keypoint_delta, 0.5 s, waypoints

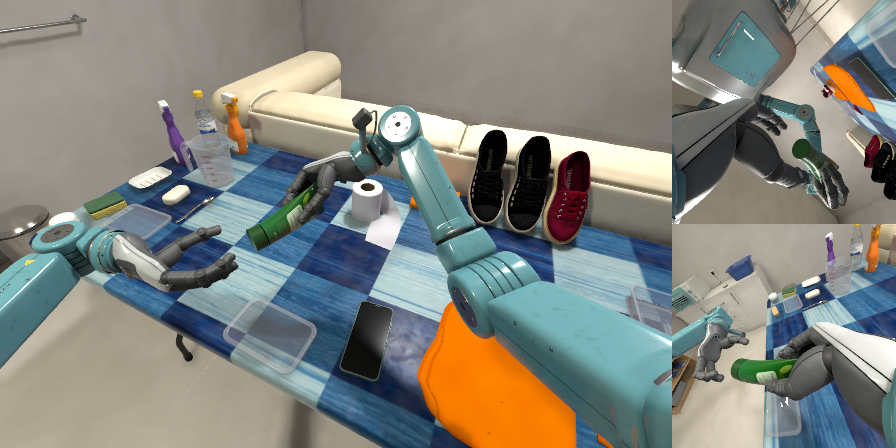R -69 328 402, -51 49 -71, -67 29 68, 20, tips 15 24 125, 23 60 126, 5 58 125. L -180 336 326, 86 -3 51, -51 5 86, 72, tips 15 -3 125, 21 -90 125, 4 -90 126. Head -19 41. Camera 1321, 0 66 75, 100 0 0

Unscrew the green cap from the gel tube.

R500500500490504510510495490t505525493i498483493m500495497 L493496498505477493497536507t500500500i501500501m500500500
